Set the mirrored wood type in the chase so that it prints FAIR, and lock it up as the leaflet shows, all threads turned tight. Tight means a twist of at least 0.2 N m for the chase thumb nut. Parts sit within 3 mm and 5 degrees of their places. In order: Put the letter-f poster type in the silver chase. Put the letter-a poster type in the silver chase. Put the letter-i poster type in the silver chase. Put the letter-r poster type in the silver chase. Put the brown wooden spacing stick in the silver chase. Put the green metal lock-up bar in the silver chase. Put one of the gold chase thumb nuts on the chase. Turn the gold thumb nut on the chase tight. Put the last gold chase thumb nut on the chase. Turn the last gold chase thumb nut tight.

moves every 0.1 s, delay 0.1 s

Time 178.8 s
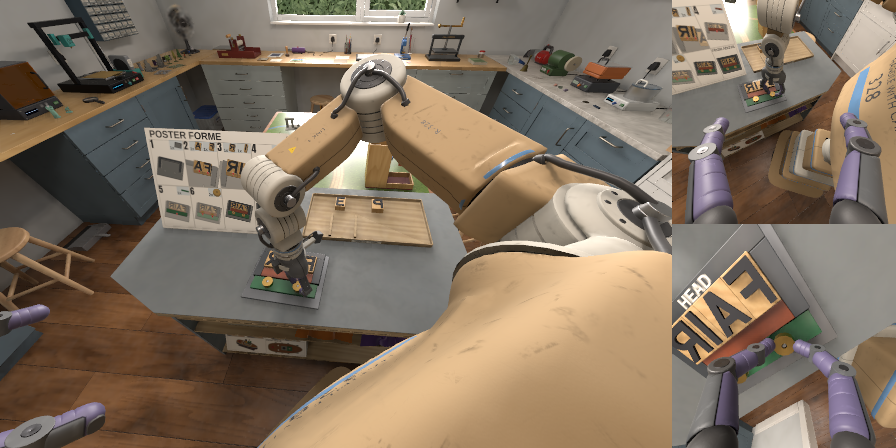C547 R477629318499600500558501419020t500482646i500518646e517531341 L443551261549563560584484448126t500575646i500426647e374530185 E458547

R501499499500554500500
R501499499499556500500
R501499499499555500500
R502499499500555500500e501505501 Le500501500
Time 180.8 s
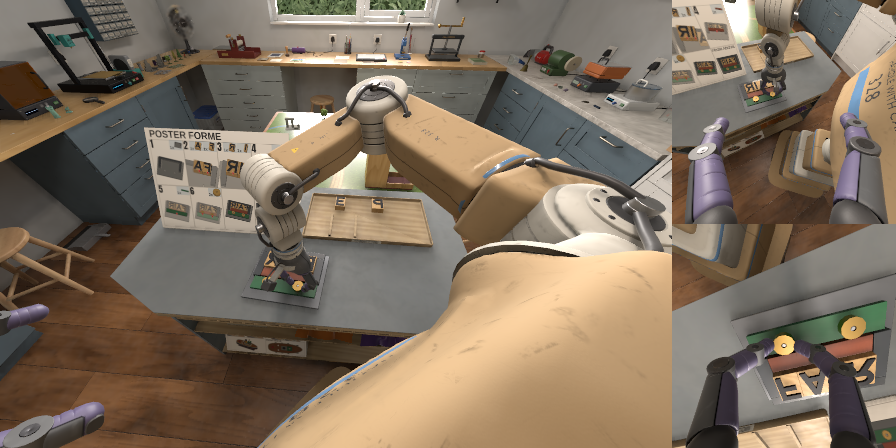C547 R477628318500600500410500543023t500480646i500520646e518537342 L443551261549563560584484448126t500575646i500426647e374530185 E458547

R501499499500448500500
R502499500500447500500i500502500e497491497
R501499500500447500500t500499500i500501500
R502499500500446500500t500499500
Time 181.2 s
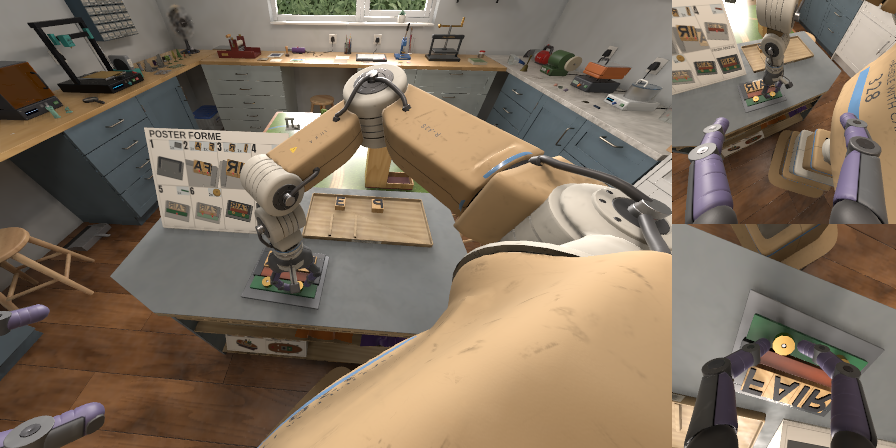C547 R477628318500600500405500470031t500476646i500524646e517533341 L443551261549563560584484448126t500575646i500426647e374530185 E458547

R501498500500446500500i500501500
R501499500500446500500
R501499500500447500500e497490497
R501499499500447500500
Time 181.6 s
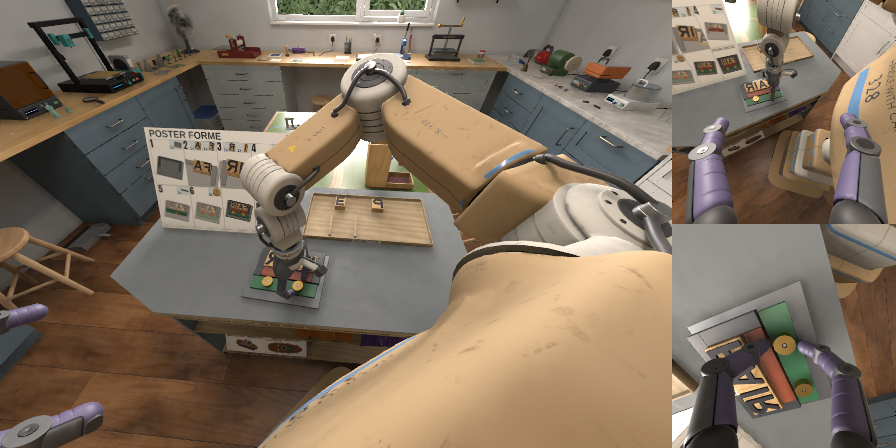C547 R477628318500600500454500411033t500475646i500524646e517530341 L443551261549563560584484448126t500575646i500426647e374530185 E458547

R501499499500447500500
R501499499500446500500
R502499500500447500500e496491496
R502499500500447500500
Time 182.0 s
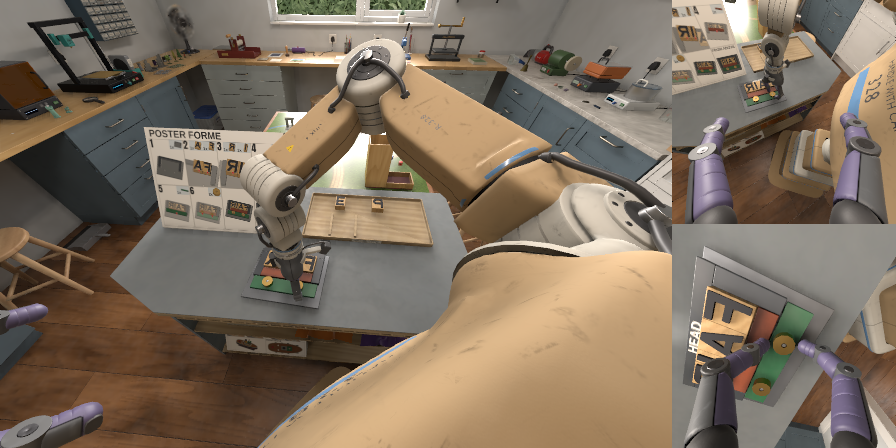C547 R477628318500600500531500405033t500475646i500524646e515527339 L443550261549563560584484448126t500575646i500426647e374530185 E458547

R501499500500447500500
R501499499500447501500
R501499499500446501500
R502499500501445500500e499498499
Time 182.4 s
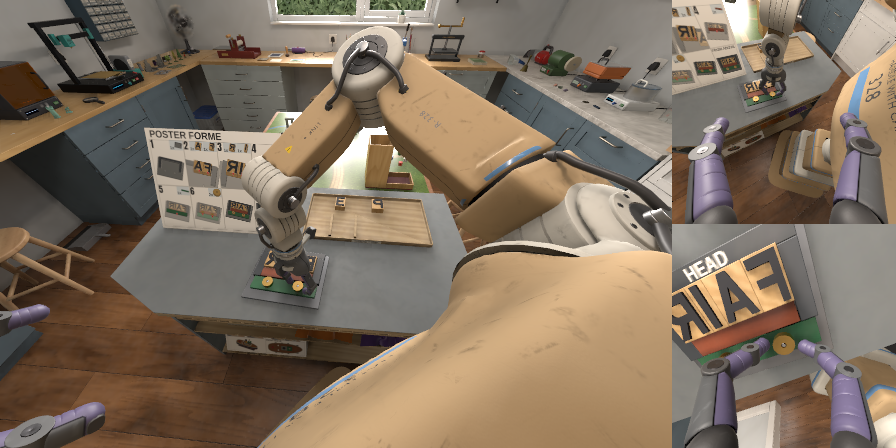C547 R477629318500600500589500454033t500475646i500524646e514524338 L443551261549563560584484448126t500575646i500426647e374531185 E458547

R501498500501446500500
R501499500500450500500
R501501500500468500500e500503501
R501502500500488500500e502509504
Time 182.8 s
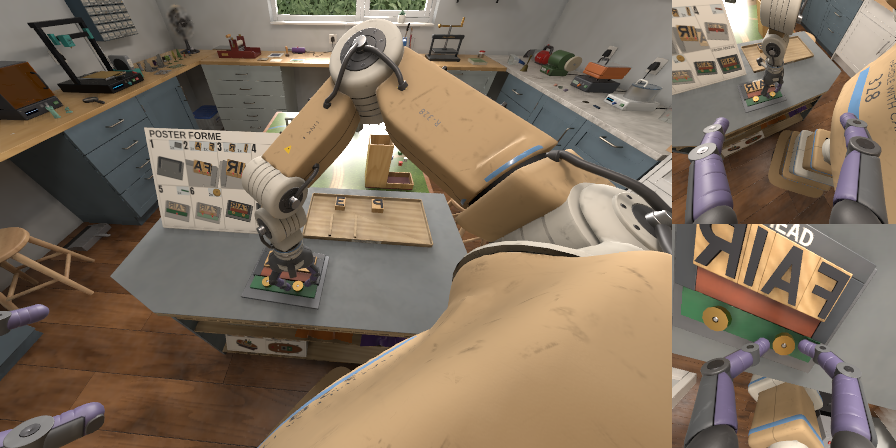C547 R477629318500600500597500526033t500475646i500524646e513522337 L443551261549563560584484448126t500575646i500426647e374530185 E458547

hold
hold
hold
R502499499t500505500i500495500
hold
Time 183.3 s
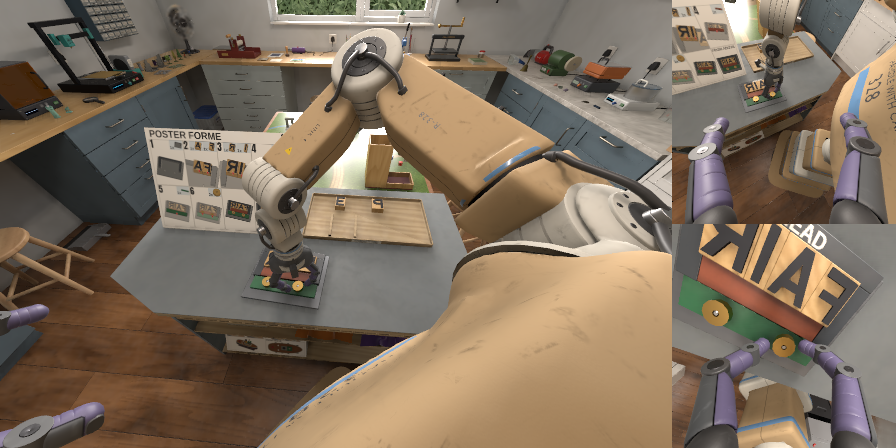C547 R477629318500600500595500530033t500475646i500524646e514524338 L443551261549563560584484448126t500575646i500426647e374530185 E458547

R502499499500501500500t500505500i500495500
Rt500505500i500495500
R501499499500502500500t500500499i500495500
Rt500501500i500499500
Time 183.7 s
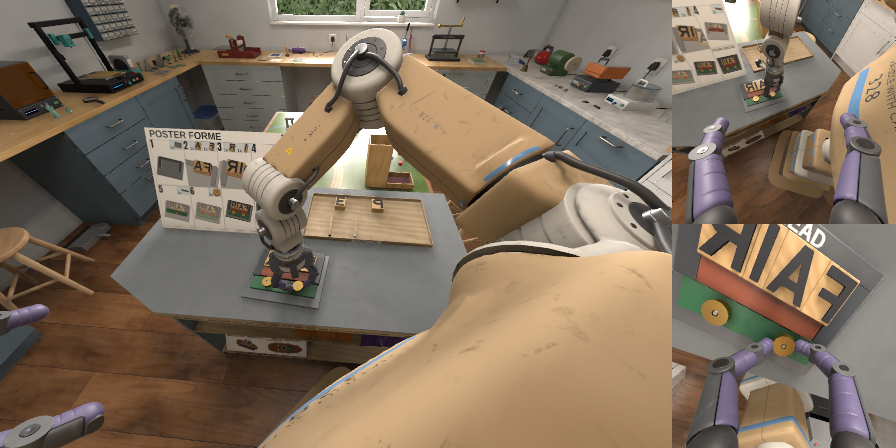C547 R477629318500600500596500529022t500480647i500519647e514524338 L443551261549563560584484448126t500575646i500426647e374530185 E458547

R501499500500501500500t500510496i500486494
R501499500500501500500t500520492i500474488
R501499499500502500500t500526488i500466481
R501498499500504500500
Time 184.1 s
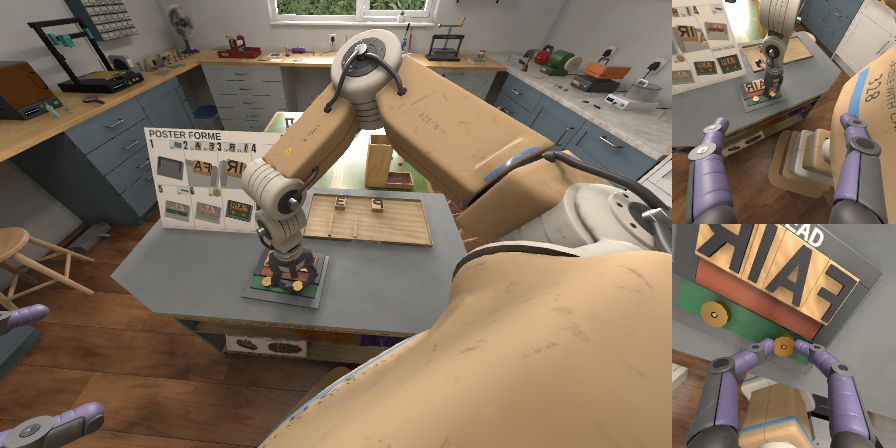C547 R477629318500600500596500527019t500482646i500517646e514524338 L443551261549563560584484448126t500575646i500426647e374530185 E458547

R502498500500512500500i500466482
R502498500500522500500
R502498500500528500500
R502498499500529500500
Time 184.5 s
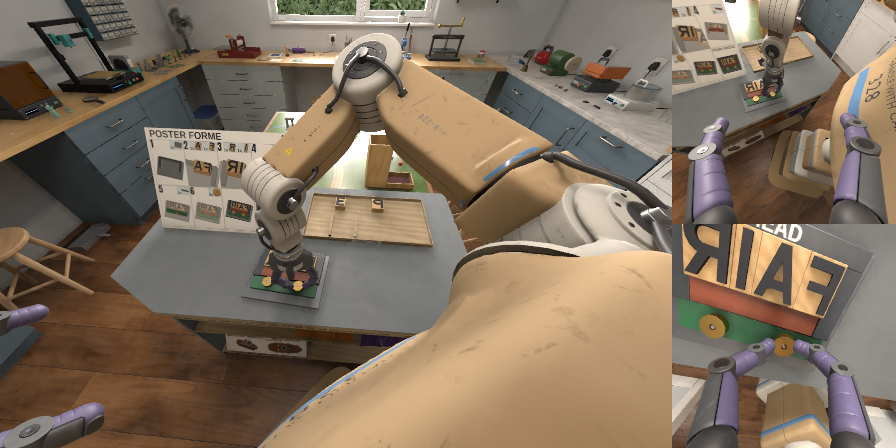C547 R477629318500600500600500505019t500482646i500517646e514525338 L443551261549563560584484448126t500575646i500426647e374530185 E458547

R502498500500529500500
R502498500500528501500
R502498500500529500500
R502498499500527500500
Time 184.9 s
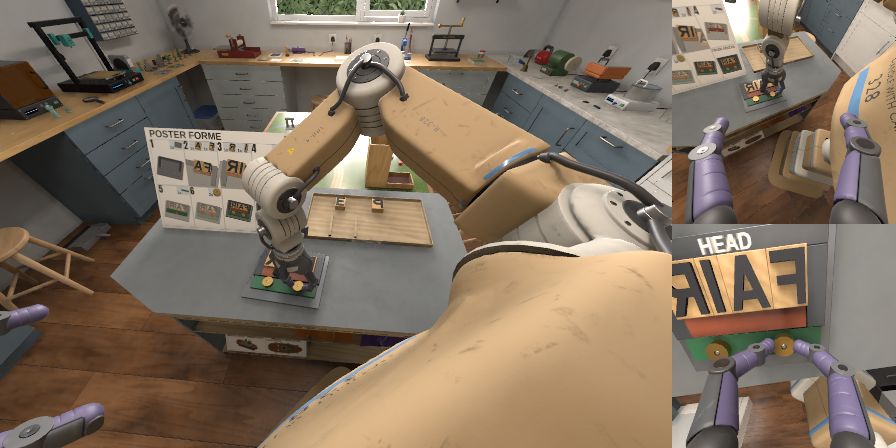C547 R477629318500600500593500464019t500482646i500517646e516528339 L443551261549563560584484448126t500575646i500426647e374530185 E458547

R502498499500517500500
R502499500500507500500
hold
hold
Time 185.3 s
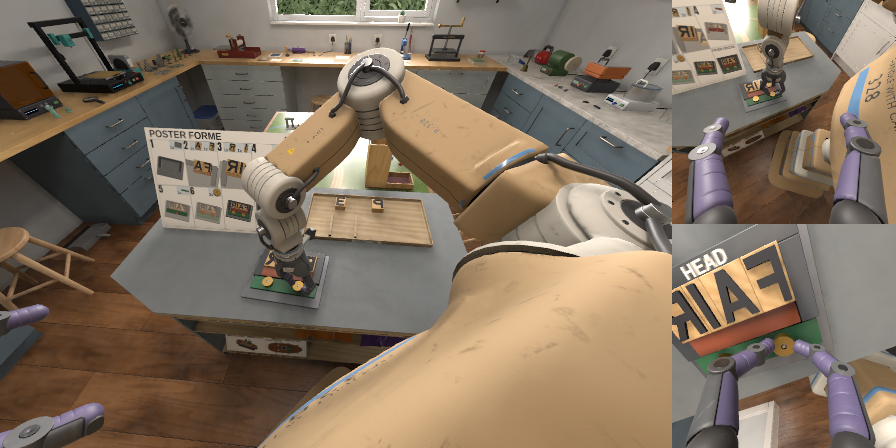C547 R477629318500600500584500446019t500482646i500518646e516529340 L443551261549563560584484448126t500575646i500426647e374530185 E458547

R502498500t500519492i500473488
R502497500t500506498i500490497
Rt500499500i500501500
R502494500t500497500i500503500
R502484499t500496500i500505500
R502473500501501502500t500484499i500517499e507481500
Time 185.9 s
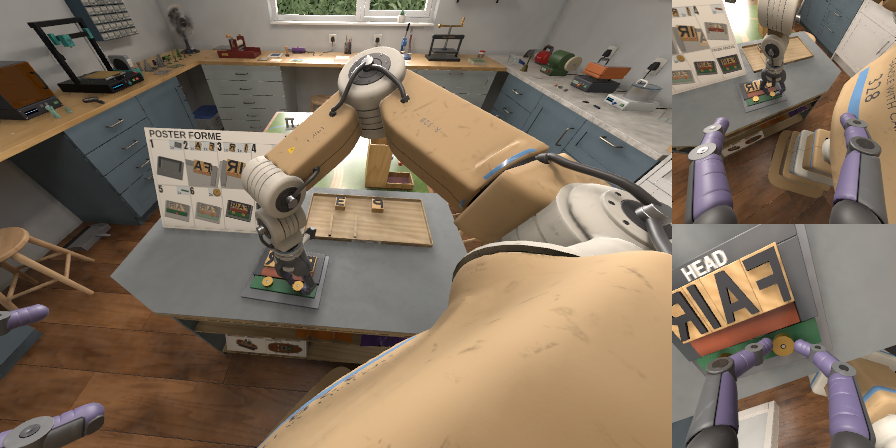C547 R477629318500600500584500446024t500479646i500520647e516528340 L443551261549563560584484448126t500575646i500426647e374530185 E458547

R506463507504500507500t500473499i500527500e521472504
R511457515507500513500t500478500e538469509
R518461527508500516500
R524468536508500516500
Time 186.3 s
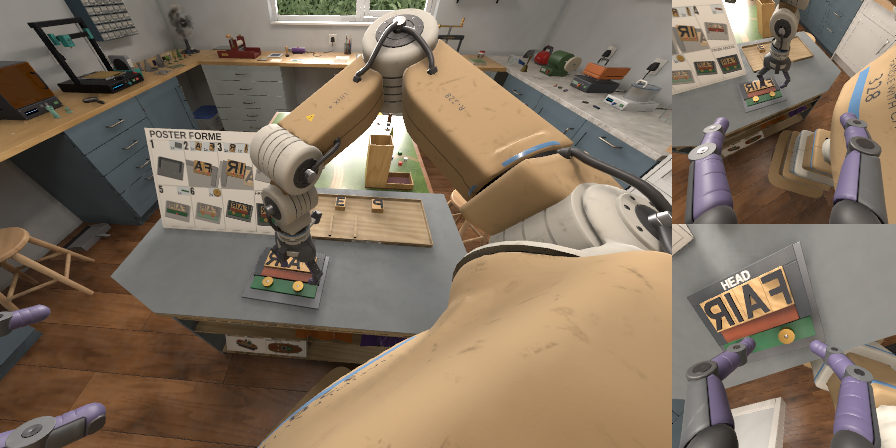C547 R479615321490599506583512446071t500455646i500542647e526518342 L443551261549563560584484448126t500575646i500426647e374531185 E458547

R527474542509500516500
R526477542509500516500
R523481538508500514500i500501500
R521486533507500512500
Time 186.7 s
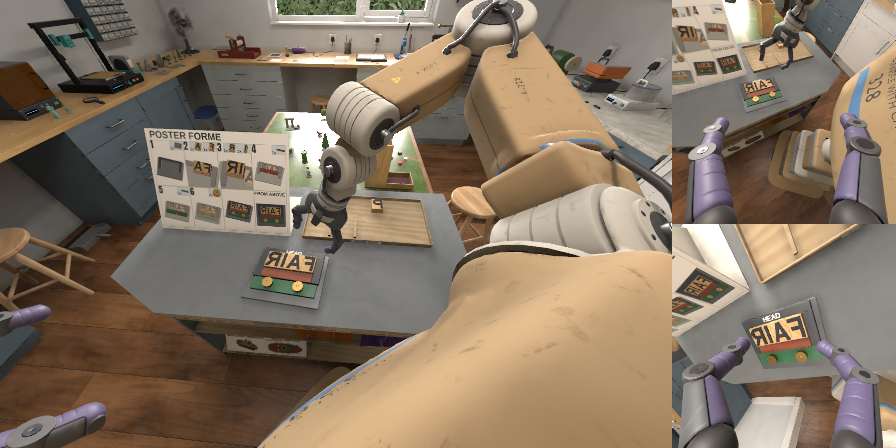C547 R488603338466592518577538449079t500452646i500547647e557517346 L443551261549563560584484448126t500575646i500426647e373531185 E458547

R516494525506501510500
R511500517505501507500
R506501508503500504500
R502499502
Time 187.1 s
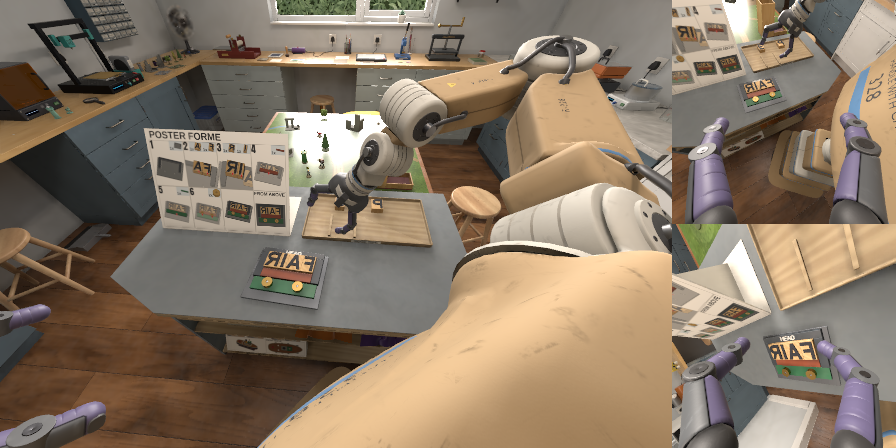C547 R495600350453584526570553453080t500452646i500548647e578526343 L443551261549563560584484448126t500575646i500426647e373531185 E458547

hold
hold
hold
hold
R499498498
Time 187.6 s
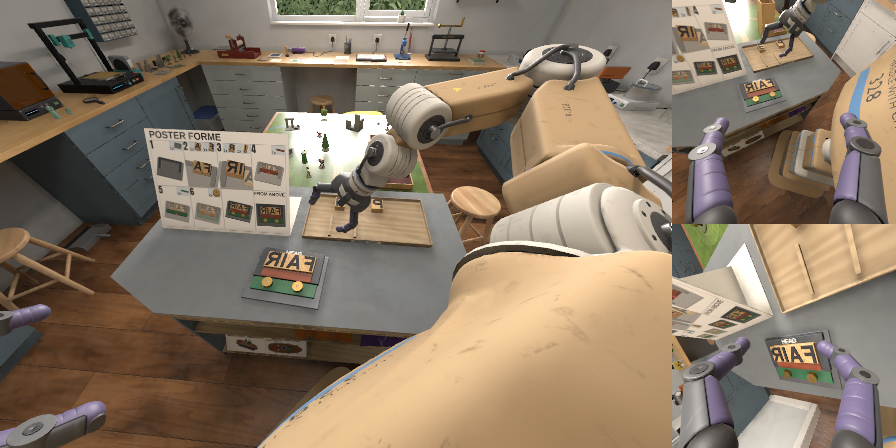C547 R495600351452583527569555453080t500452646i500548647e580527343 L443551261549563560584484448126t500575646i500426647e373531185 E458547

hold
hold
hold
hold
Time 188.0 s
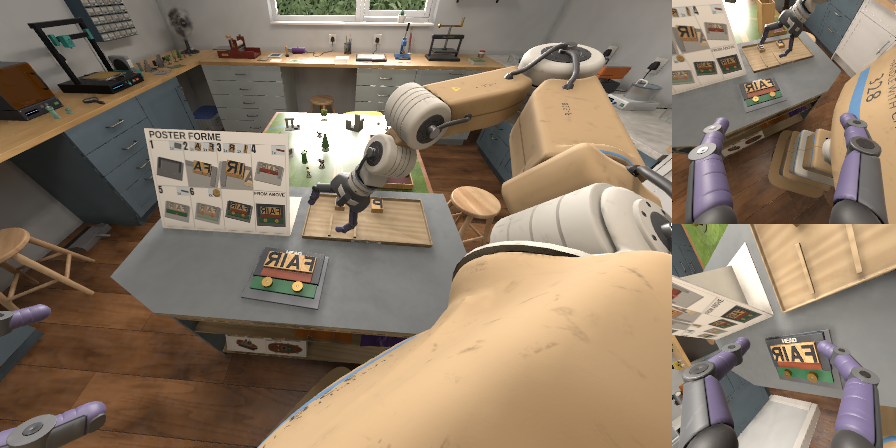C547 R495600350452583527569555453080t500452646i500548647e579527343 L443551261549563560584484448126t500575646i500426647e373531185 E458547

hold
hold
hold
hold
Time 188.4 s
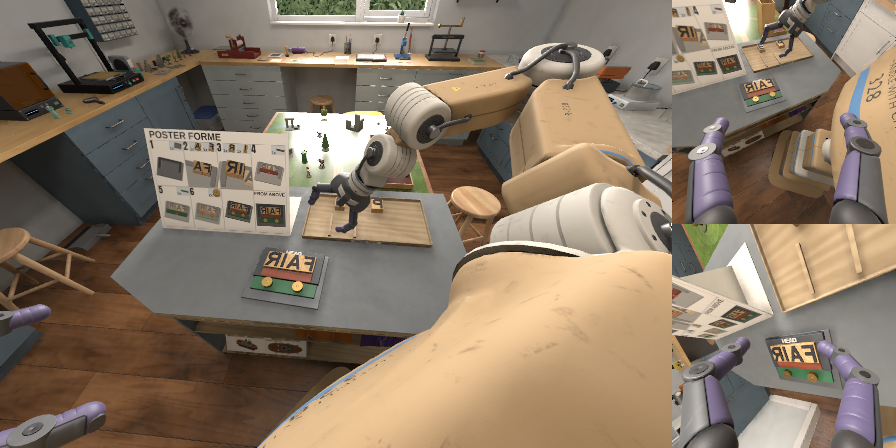C547 R495600350452583527569555453080t500452646i500548647e579527343 L443551261549563560584484448126t500575646i500426647e373531185 E458547

hold
hold
hold
hold
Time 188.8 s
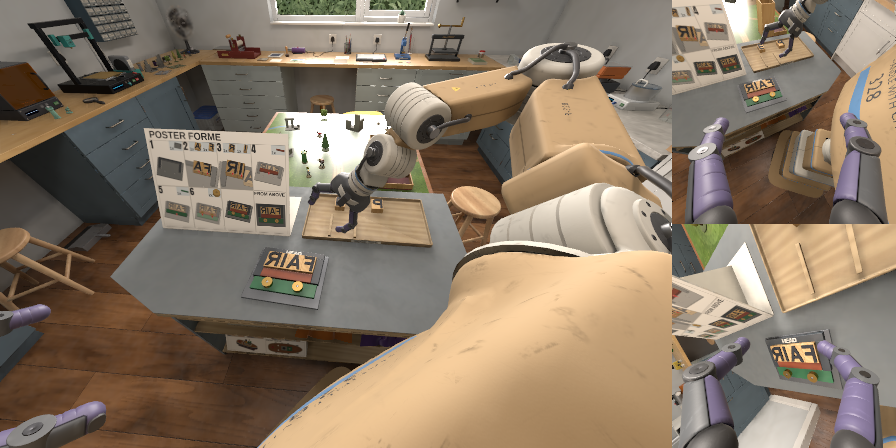C547 R495600350452583527569555453080t500452646i500548647e579527343 L443551261549563560584484448126t500575646i500426647e373531185 E458547

done
